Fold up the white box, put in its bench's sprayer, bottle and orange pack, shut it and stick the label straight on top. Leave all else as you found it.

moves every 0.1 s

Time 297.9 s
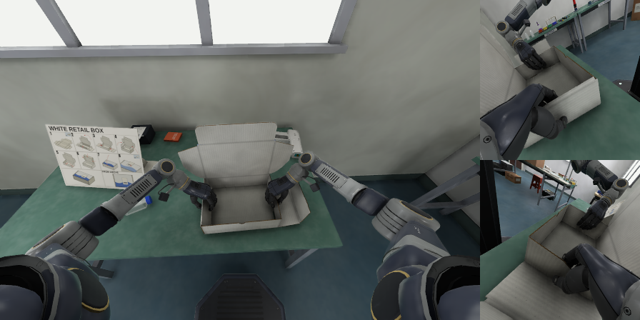C548 R540662333495597475402491484003t516538624i522557625m504555625r487555622l472554609e601598288 L464661327509597476400509498016t516464621i521432625m503432624r488433621l472435609e398604275 E500548

Rt499491500i499508500m500510500r500511500l500513500
Rr500509500l500508500
Rl501505500
Rm500501500
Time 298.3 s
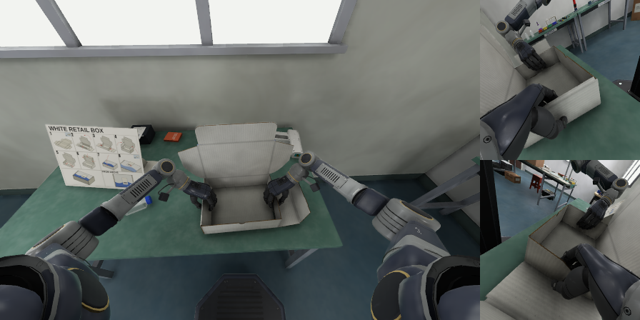C548 R540662333495597475402491484020t515530624i521565625m504565625r487565622l472565609e601598288 L464661327509597476400509498016t516464621i521432625m503432624r488433621l472435609e398604275 E500548

R499495499t500493500i500506500m500506500r500506500l500508500
R499484499t500485500i500514500m500514500r500514500l500513500e505491503
R500476499t500478500i500521500m500517500r501520500l499521500
R500474499t500475500i500525500m500521501r501525500l500521498
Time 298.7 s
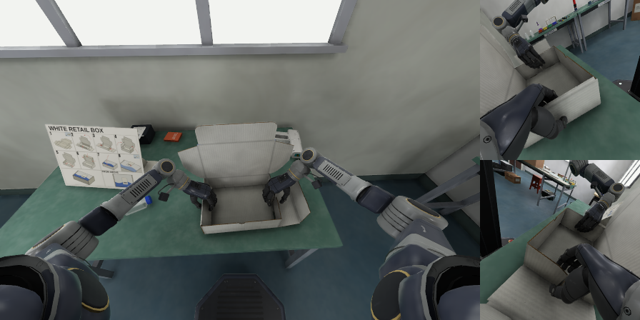C548 R540656333495597475402491484047t515516624i521578626m504578625r487579622l472581610e603594288 L464661327509597476400509498016t516463621i521432625m503432624r488433621l472435609e398604275 E500548

R500474499t500478500i500524499m500526500r500526499l500519495
R501473500501500501500t500483499i500516499m500523499r500517499l500514494
R504474500503502503500t500488498m500514499r500509499l500510495e510491495
R508475500505504506500i500505499r500505500
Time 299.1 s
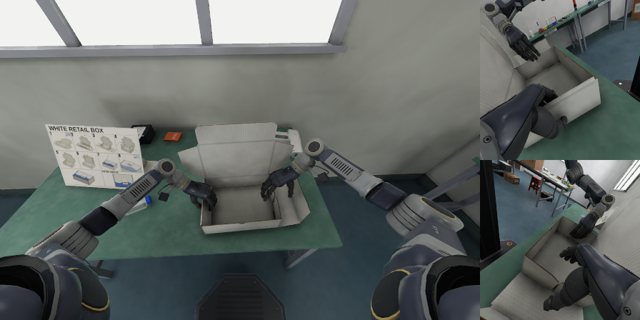C548 R540644333493597477402489485096t515491624i521603625m504605625r488604621l472602604e607591286 L464661327509597476400509498016t516463621i521432625m503432624r488433621l472435609e398604275 E500548

R512477499507505508500
R514478499508506510500
R515478500508506511500
R516480501508506511500
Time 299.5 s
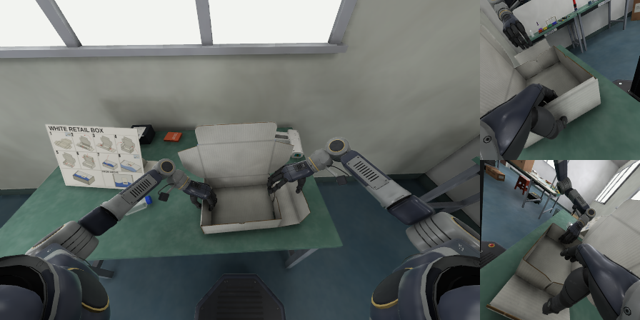C548 R546634334477597490403477492096t515488623i521606624m504606625r487607622l472604602e613593275 L464661327509597476400509498016t516463621i521432625m503432624r488433621l472435609e398604275 E500548

R519484501507505510500e507506478
R523489501504503510500e505503484
R525494501501501509500
R526497501500500508500
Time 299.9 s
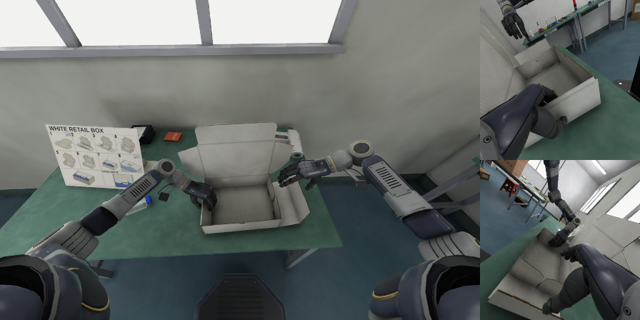C548 R555629335463593498407462495096t515488623i521606624m504606625r487607622l472604602e615595267 L464661327509597477400509498016t516463621i521432625m503432624r488433621l472435609e398604275 E500548

R524502501499500509500
R520510501499500510500
R513518501499500510500 Lt498481492m501508497l500499500
R504523500499500509500e491510505
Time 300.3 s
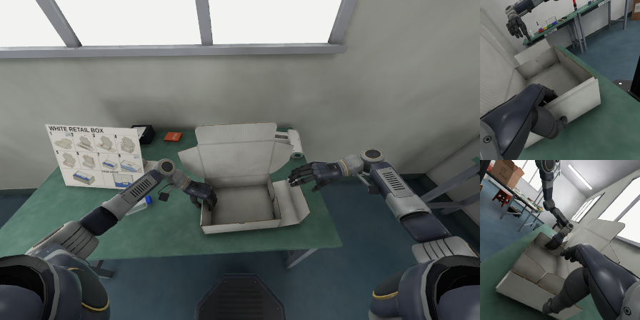C548 R564633336449586497414449495096t515488623i521606624m504606625r487607622l472604602e612599267 L464661327509597476400509498016t516463621i521432625m504433624r488433621l472434609e398604275 E500548

R498525499500500508500
R496525499500500507500
R495525499500500507500
R494524499499500506500
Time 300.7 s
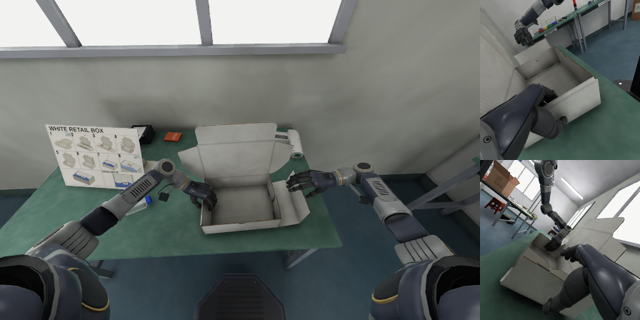C548 R562644336438579497421438496096t515488623i521606624m504606625r487607622l472604602e607605269 L464661327509597476400509498016t516463621i521432624m504433624r488433621l472434609e398604275 E500548

R493522498499500504500
R492520498500500503500
R490518499501500502500e493504507
R487514499500500502500
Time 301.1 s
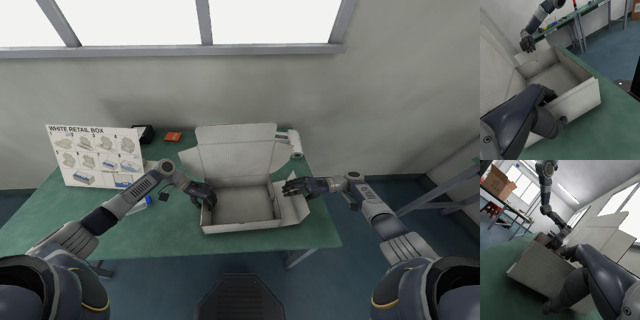C548 R559653335434575497425434496096t515488623i521606624m504606625r487607622l472604602e603608271 L464661327509597476400509498016t516463621i521433624m504433624r488433621l472434609e398604275 E500548

R486508498
R485502497
R484494497
R486486498
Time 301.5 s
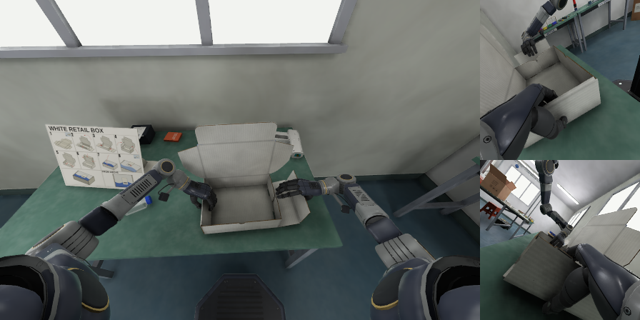C548 R552655335433574496426433496096t515487622i521606624m504606625r487607622l472604602e601610270 L464661327509597476400509498016t516463621i521433624m504433624r488433621l472434609e398604275 E500548

R487481498
R485480498
R483481498500500501500e503499496
R482482498500500502500t500503501
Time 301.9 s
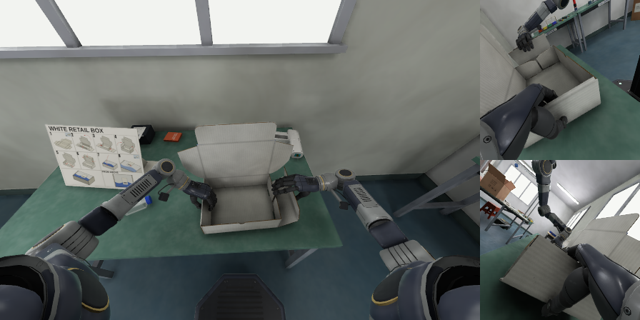C548 R546646334434575496425434496096t515486622i521606624m504606625r487607622l472604602e603610267 L464661327509597476400509498016t516463621i521433624m504433624r488433621l472434609e398604275 E500548

R481484497500500503500t500504501
R479486497500500503500
R478489497500500503500t500504501
R477492498
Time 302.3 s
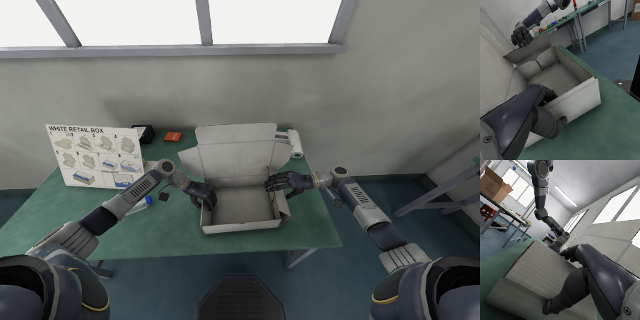C548 R538640333431572496428431496096t515488622i521606624m504606625r487607622l472604602e602612266 L464661327509597476400509498016t516463621i521433624m504433623r488433621l472434609e398604275 E500548

R481495498500500500500t500508503i500492502m500492500r500492500l500495503e498501502
R490500498500500499500t500507502i500488501m500488500r500488500l500491505
R498503499501500498500t500506502i500488501m500489500r500488500l500491505
R500504499501500497500i500497500m500501500r500496500l500497502
